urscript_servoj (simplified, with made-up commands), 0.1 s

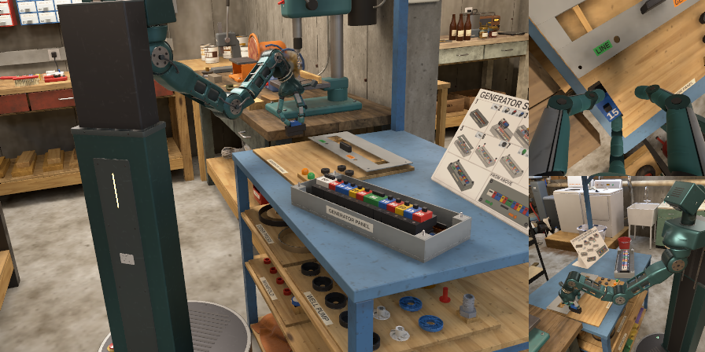R joints 25 48 79 -12 -93 165, 548 -296 112, -25 -23 -94, -92 37 15, 50, tips 0 -29 152, 34 20 153, -28 16 153. Torso joints 578. Base. Camera -1259 -874 576, 87 35 -34, 35 -93 -6
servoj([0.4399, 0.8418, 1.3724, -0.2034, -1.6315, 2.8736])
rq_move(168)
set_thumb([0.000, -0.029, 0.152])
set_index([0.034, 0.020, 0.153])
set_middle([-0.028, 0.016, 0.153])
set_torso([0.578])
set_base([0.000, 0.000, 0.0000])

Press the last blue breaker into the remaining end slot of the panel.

servoj([0.4713, 0.8578, 1.5530, -0.2113, -1.7703, 2.8452])
rq_move(193)
set_thumb([0.000, -0.018, 0.148])
set_middle([-0.013, 0.008, 0.147])
set_base([0.000, 0.000, 0.0003])
